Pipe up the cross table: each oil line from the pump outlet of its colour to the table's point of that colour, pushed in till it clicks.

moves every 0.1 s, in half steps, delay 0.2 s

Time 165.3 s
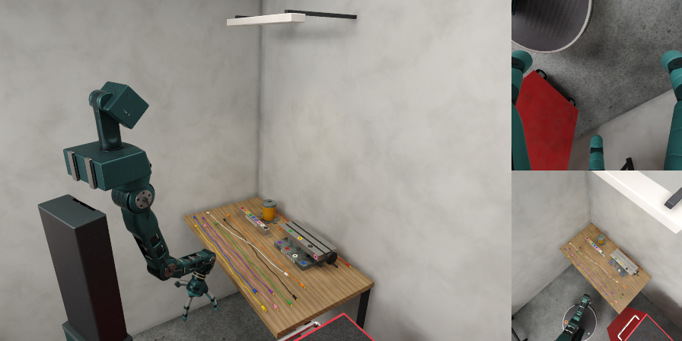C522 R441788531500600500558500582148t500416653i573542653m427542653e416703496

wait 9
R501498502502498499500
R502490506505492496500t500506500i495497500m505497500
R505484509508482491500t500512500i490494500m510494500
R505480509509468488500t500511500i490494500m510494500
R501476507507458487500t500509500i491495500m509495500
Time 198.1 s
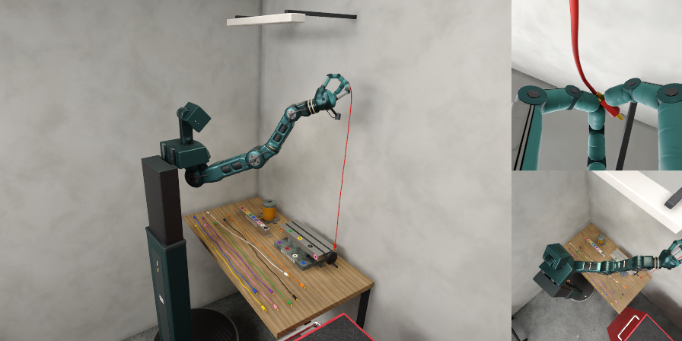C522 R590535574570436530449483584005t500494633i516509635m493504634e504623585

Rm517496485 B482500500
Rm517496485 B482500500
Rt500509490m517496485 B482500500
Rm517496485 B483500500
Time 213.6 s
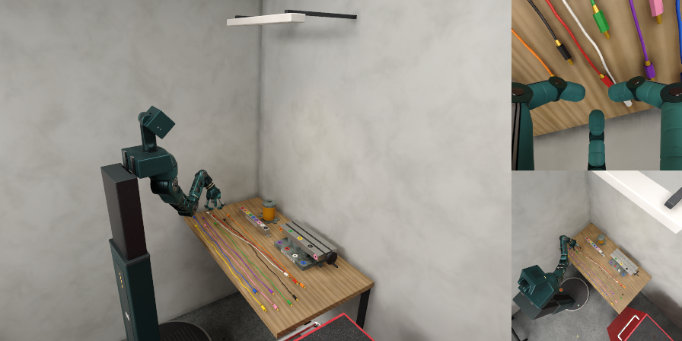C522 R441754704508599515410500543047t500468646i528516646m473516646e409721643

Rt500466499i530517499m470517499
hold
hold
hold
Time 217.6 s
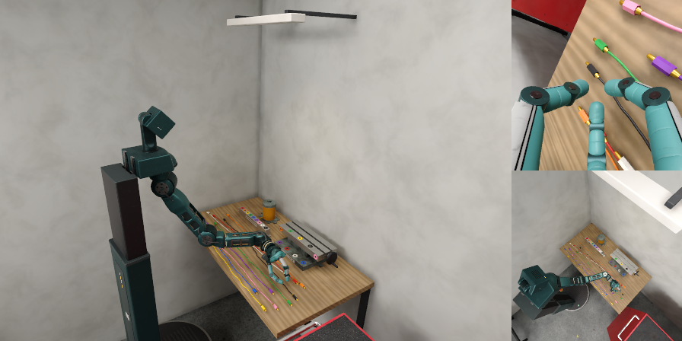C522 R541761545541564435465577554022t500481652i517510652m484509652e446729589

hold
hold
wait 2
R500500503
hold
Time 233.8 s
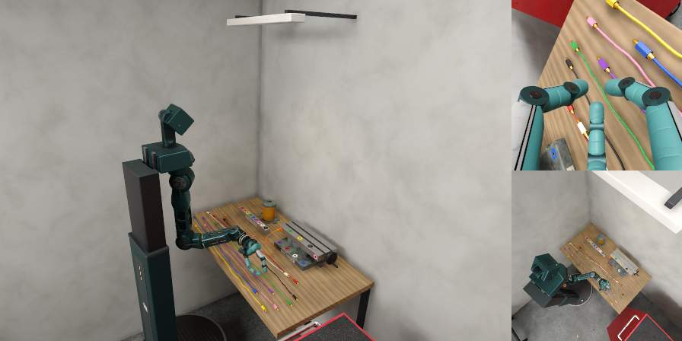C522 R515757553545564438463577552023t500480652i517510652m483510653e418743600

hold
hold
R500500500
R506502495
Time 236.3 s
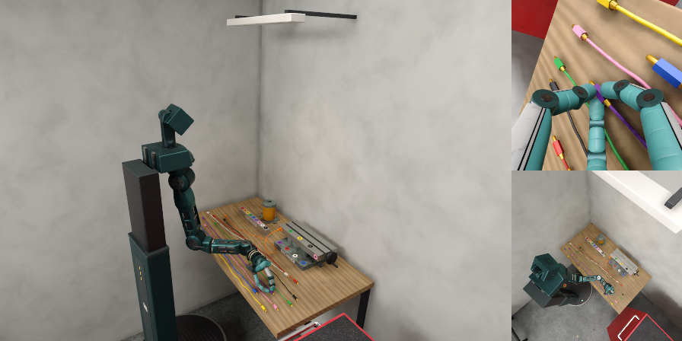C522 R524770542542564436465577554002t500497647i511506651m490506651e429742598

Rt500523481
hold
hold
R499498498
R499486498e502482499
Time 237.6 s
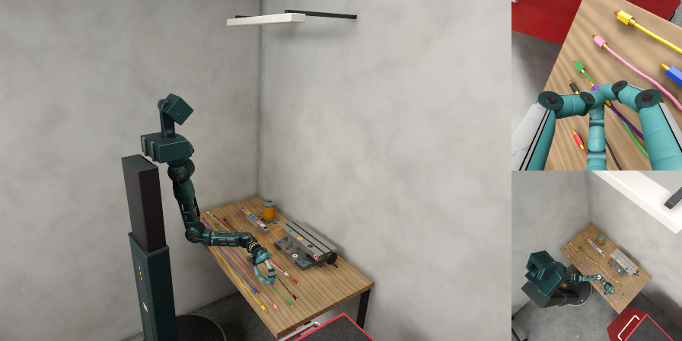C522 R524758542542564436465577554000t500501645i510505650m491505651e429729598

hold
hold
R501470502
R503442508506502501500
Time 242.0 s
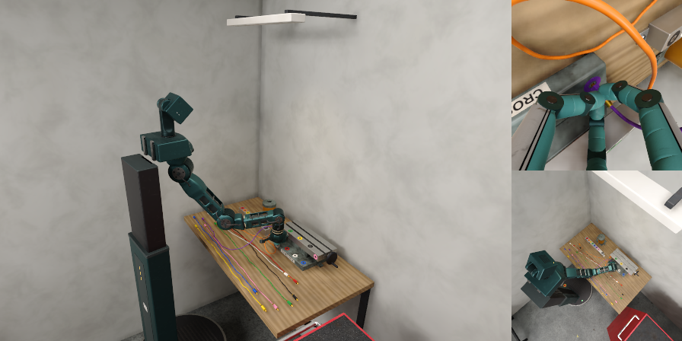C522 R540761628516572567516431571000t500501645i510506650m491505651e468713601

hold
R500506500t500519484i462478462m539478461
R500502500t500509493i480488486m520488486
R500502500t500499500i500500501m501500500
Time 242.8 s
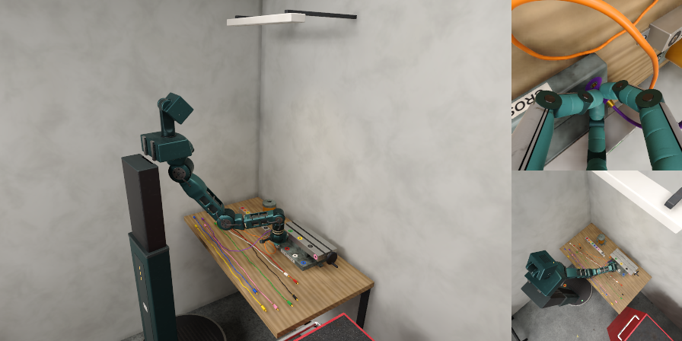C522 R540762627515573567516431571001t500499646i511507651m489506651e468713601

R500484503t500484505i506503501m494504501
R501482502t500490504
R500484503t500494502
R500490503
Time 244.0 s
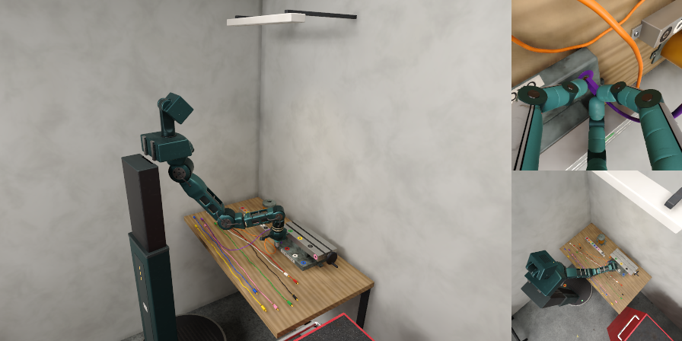C522 R540758628515573567516432571009t500479652i508504648m492505648e469712601

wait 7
R499500498
hold
hold
hold
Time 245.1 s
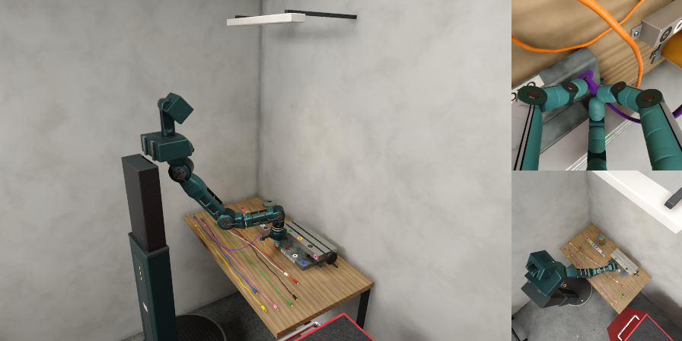C522 R540758628515573567516431571009t500479652i508504648m492504648e469713601

R499506498
R500512497
R499516498
R499522498
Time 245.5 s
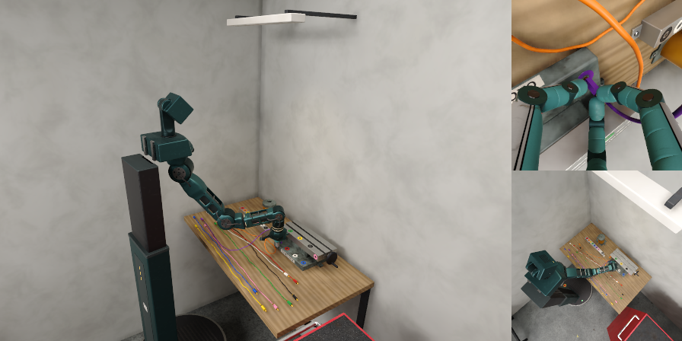C522 R540758628516572567516431571009t500479652i508504648m492504648e469712601

R500528500
R500530500
hold
hold
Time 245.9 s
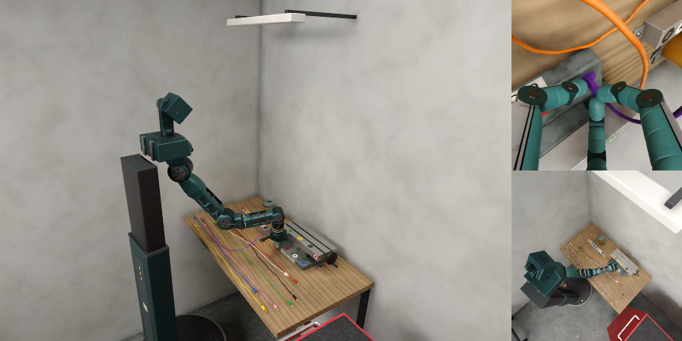C522 R540760628516572568515430570009t500479652i508504648m492504648e469712601

R499508498t500502500i500500501m499501501
R499496498t500503499i504502503m496502503
R499494498t500511495i494497497m506496497
Rt500517492i485491491m515491491
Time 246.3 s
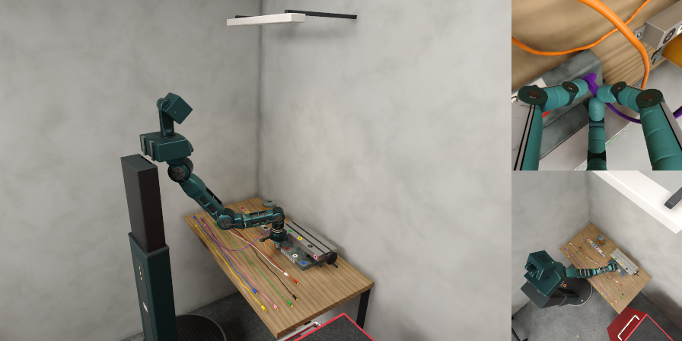C522 R540759628515573567516431571009t500480652i508505649m491505649e468713601

R498496501t500499502i507504504m493504504
R499492498i509505504m491505504
R495472484i511506505m489506505
R493452462499500498500i505503502m495503502
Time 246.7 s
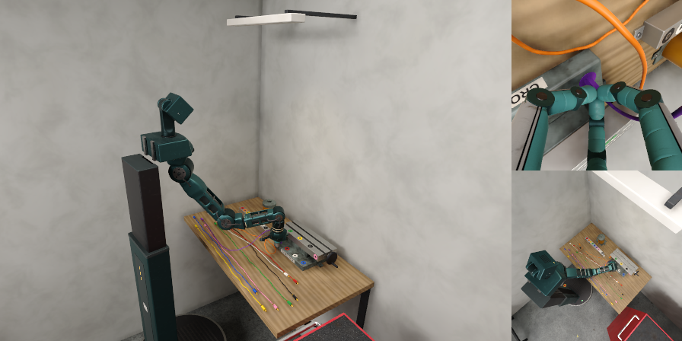C522 R540758628515573567516432571011t500486651i512507651m488507651e469713601

R501444436489496493500i501500500m499500500
R509448417477492487500
R509468411465488484500
R506492417456486486500
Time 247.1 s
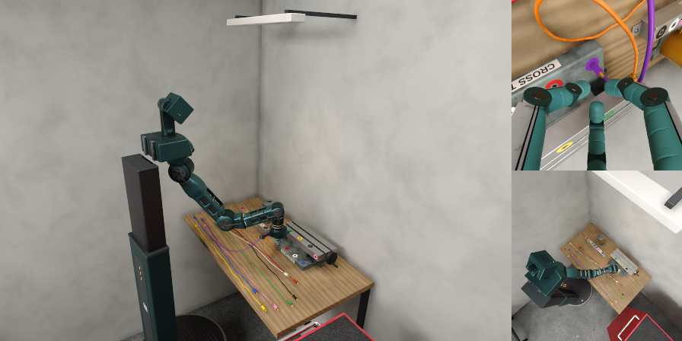C522 R540748615518577561511437577020t500482653i516509653m484509653e469712597

R502504422453486489500
R500504422451486490500
R495504422453486491500
R494506424451486493500
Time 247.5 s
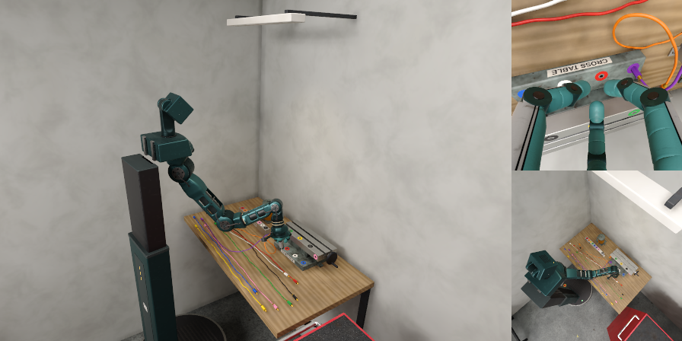C522 R541747597521591535497465594020t500482653i516509653m484509653e468713597

R493508427451486493500
R493508429451486493500
R490506429451488493500
R490506429451488493500
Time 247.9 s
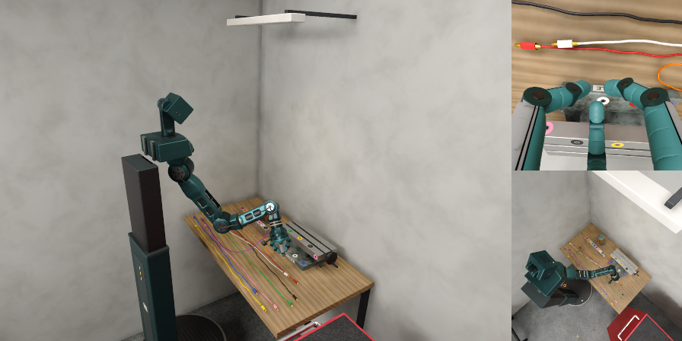C522 R540749580524597504486500599020t500482653i516509653m484509653e462717598

R489506427452488494500
R489506427451488495500
R488508426451486495500
R488510426451486495500
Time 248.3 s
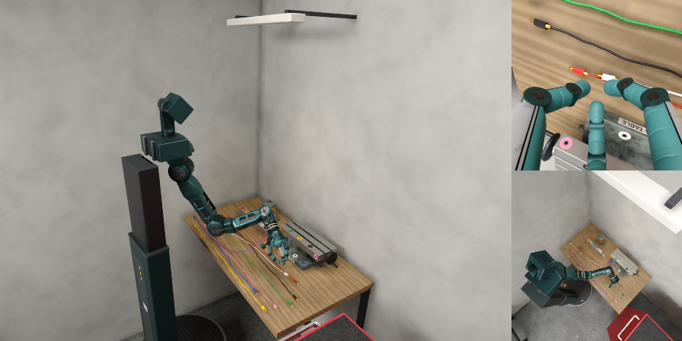C522 R538749563529592472478535591020t500482653i516509653m484509653e454722599

R487512424452486494500
R487514424454484496500
R490526422456484499500
R494538424459486499500
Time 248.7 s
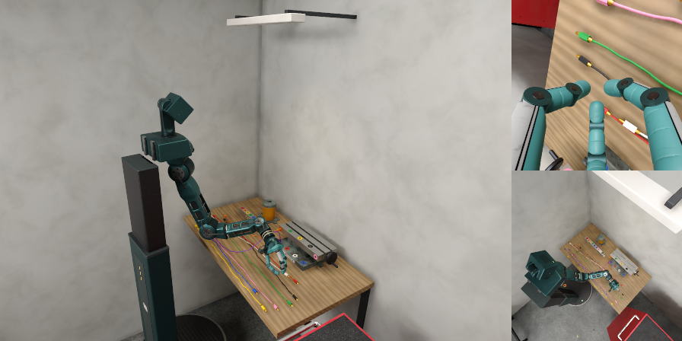C522 R536751546536576446470564571020t500482653i516509653m484509653e444726597

R501546446474492500500
R508544471490496500500
R509524488
hold
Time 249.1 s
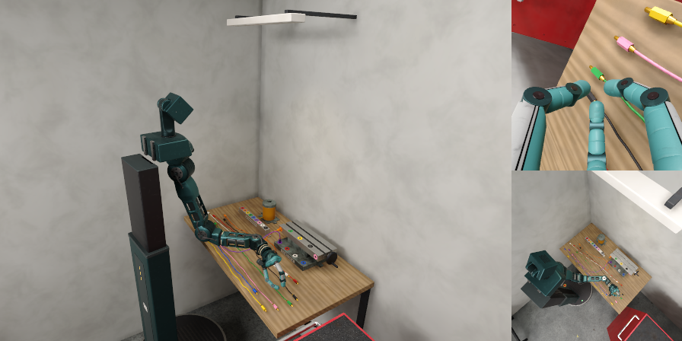C522 R536760534540564435466576555020t500482653i516509653m484509653e443726595

hold
hold
hold
R510506484
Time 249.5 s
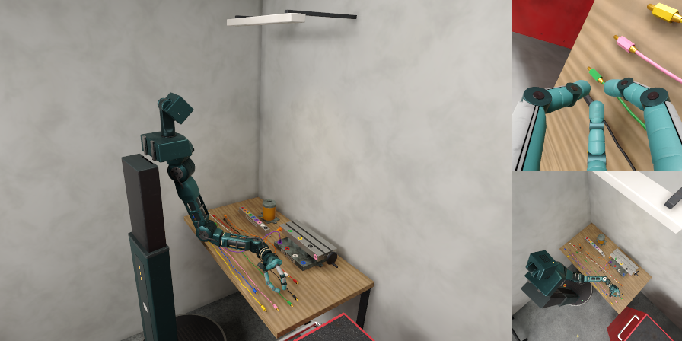C522 R536761533540564435466577554020t500482653i516509653m484509653e443726594

R522512470500498500500
R526516465500496500500
R524518466500496500500
R521526471500496500500
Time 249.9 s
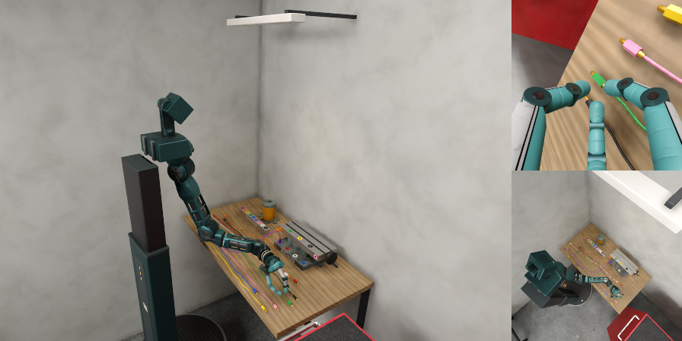C522 R540763528541564435465577554020t500482653i516509653m484509653e448724592

R517530476500496500500
R510526487
R503516495
R500510500
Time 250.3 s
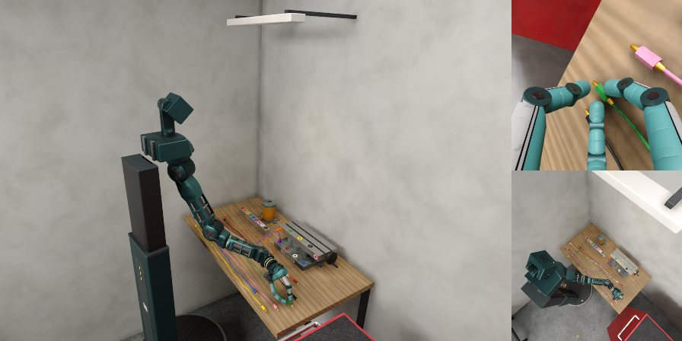C522 R543769524542564436464577553020t500482653i516509653m484509653e454721588

hold
R500502500
hold
hold
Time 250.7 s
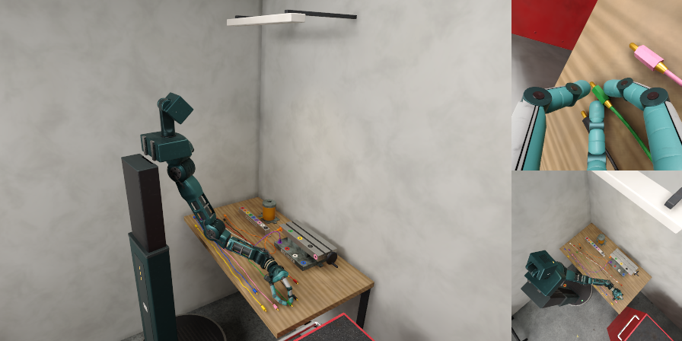C522 R543770523543564436464577553019t500482653i516509652m485509652e455720588

R500504500t500505500i496497500m504498500
R500508500
Rt500505500i496498500m504498500
R500508500t500503498i496498498m504498498
Rt500515491i481489487m519489487
Rt500526482i467481471m533481472
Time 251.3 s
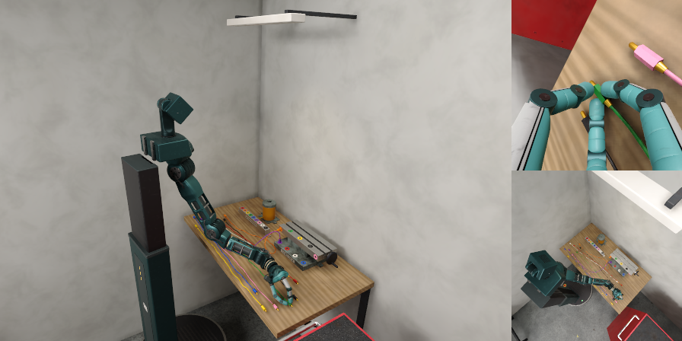C522 R543770523543564436464577553010t500488652i512507653m488507652e455720588

R500504500t500530475i459476456m540477457
Rt500523481m539477458
Ri461477458
Rt500520483
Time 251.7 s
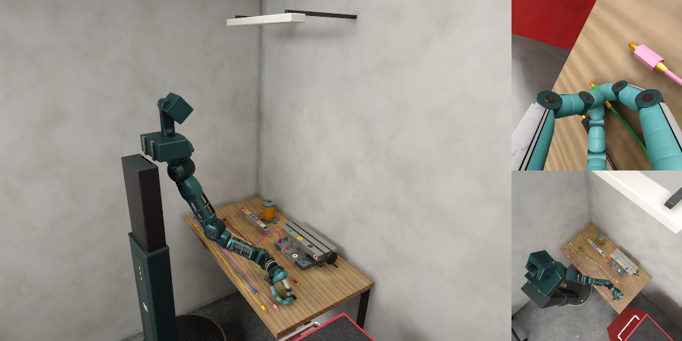C522 R544770523543564436464577553000t500501644i509505650m491505650e455720588

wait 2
R498498501
R498490501
R500472500
R501452502502500499500
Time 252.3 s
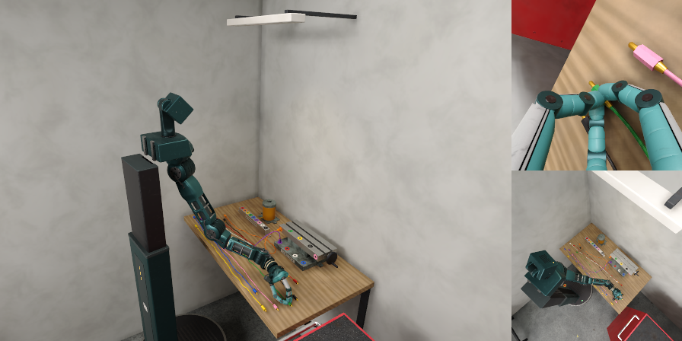C522 R543770524542564436464576553000t500501644i509505650m491505650e454721588

R508442517508504501500
R517440538517508502500
R526448566526512505500
R532462587537514509500
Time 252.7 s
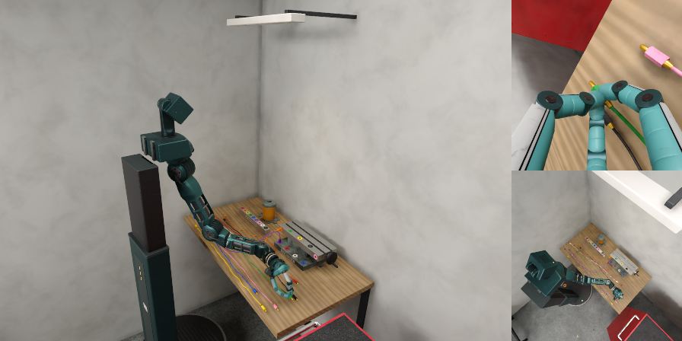C522 R545758527540568439465573559000t500501644i509505650m491505650e453722590

R531470598544516511500
R528468600547514514500
R522468602548512516500
R519468599549512515500
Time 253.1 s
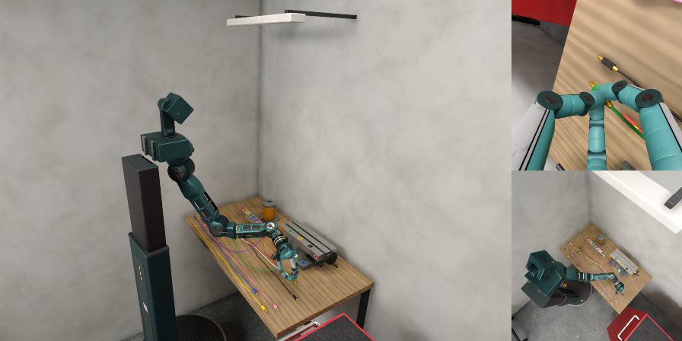C522 R551751547529586459468549581000t500501644i509505650m491505650e463716594

R516470599548512513500
R515470597547512514500
R512468597548510516500
R511466595548510516500
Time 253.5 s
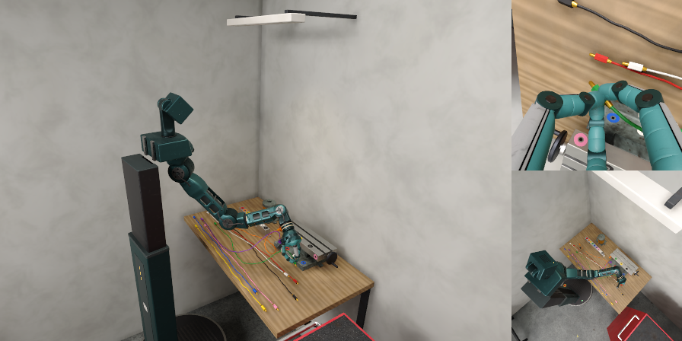C522 R554745570517598489472515595000t500501644i509505650m491505650e475707597

R508468595547510514500
R505468598548510513500
R505468600549510515500
R503470602548510516500
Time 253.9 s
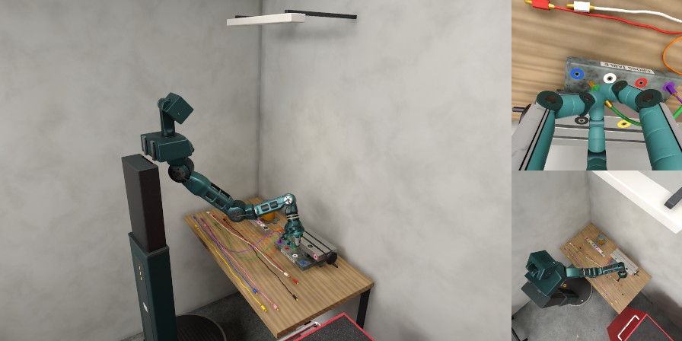C522 R555739592507597523479479596000t500501644i509505650m491505650e484697598

R502474603547510514500
R500482601547510514500
R500502601545510516500
R500522597540508512500
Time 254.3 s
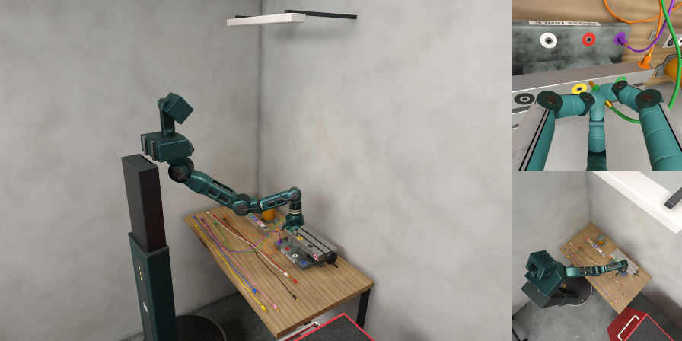C522 R555733615500584554490446584000t500501644i509505650m491505650e489689599

R497536568526506507500
R500540536
R499528511
hold
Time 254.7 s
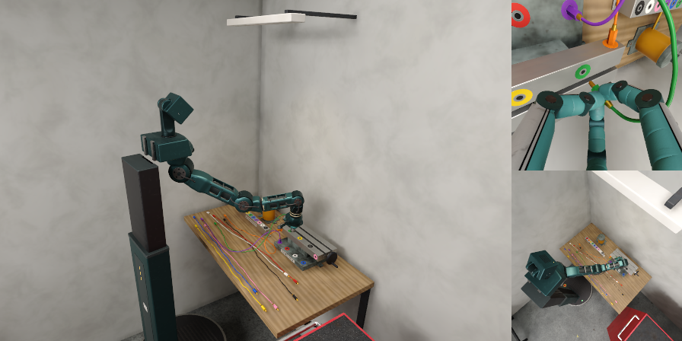C522 R555738630497572570498430572000t500501644i509505650m491505650e490687602

R500502497
hold
hold
R501504502
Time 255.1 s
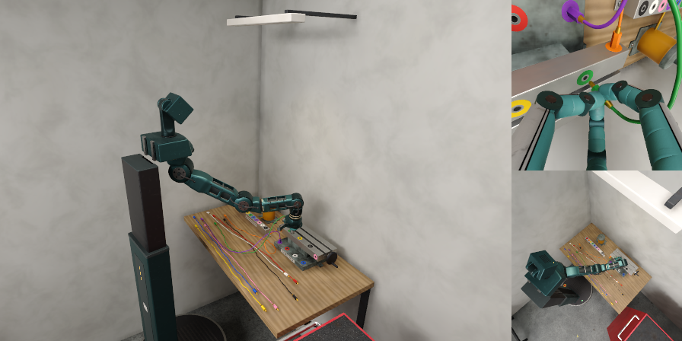C522 R555740630497572570497430572000t500501644i509505650m491505650e490688602

R502510503497500500500
R501512504
R500510503
R500508500
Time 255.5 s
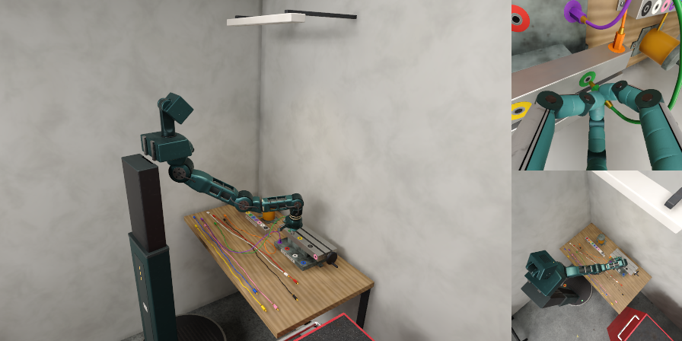C522 R555742631498573569497431573000t500501644i509505650m491505650e490687602

R500508500
R500508500
R500510500
R499514498
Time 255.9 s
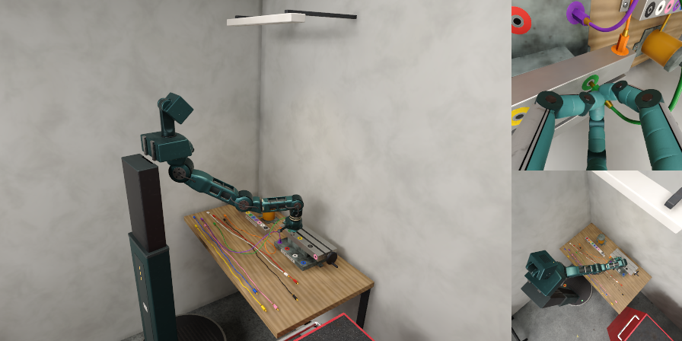C522 R555743631498573569497431573000t500501644i509505650m491505650e490687602

R499518498
R500518500
hold
hold
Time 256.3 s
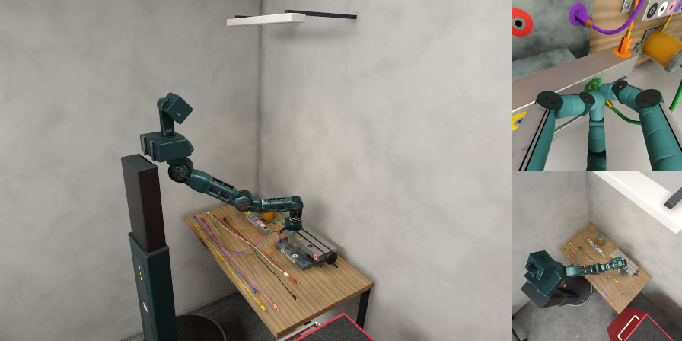C522 R556744631498572569497431572000t500501644i510506650m490506650e491687602

R500506500i461478459m539478459
R500502500t500511491i469482472m531482472
Rt500493503i490494493m510494493
Rt500479508i507504502m493504502
Rt500479507i510506502m490506502
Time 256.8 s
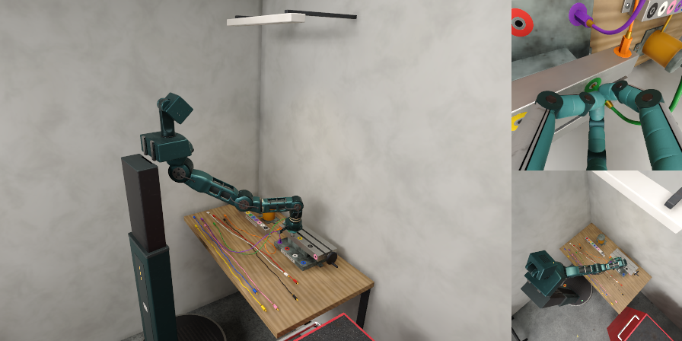C522 R556744631498572569497431572000t500501645i510506650m490505650e491687602

R498500501t500484505i511506503m489506503
R498492501i506504502m494504502
R498486501t500493503i501501501m498501501
R498482501t500494503m501500500
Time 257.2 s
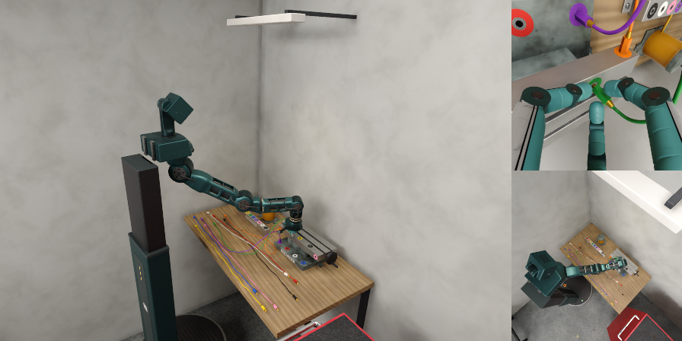C522 R555744631498573569497431573024t500483650i519511652m481511652e490687602

R498482501t500498501
Rt500501500
Rt500502499i500500499
hold
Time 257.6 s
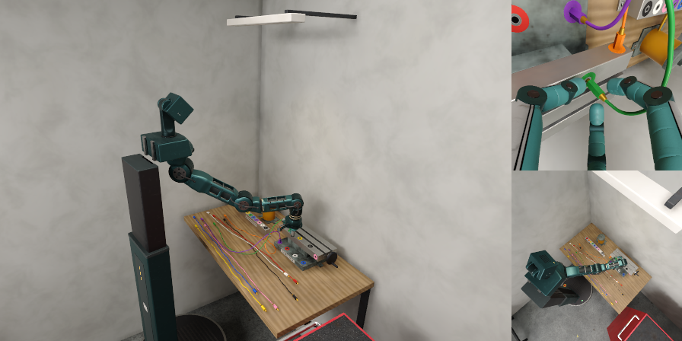C522 R555741631498573569497431573028t500477653i519511653m481511653e490688603

hold
Ri492495500m509495500
Ri479488488m522487487
Ri478487486m522487486
Ri479488484m521488484
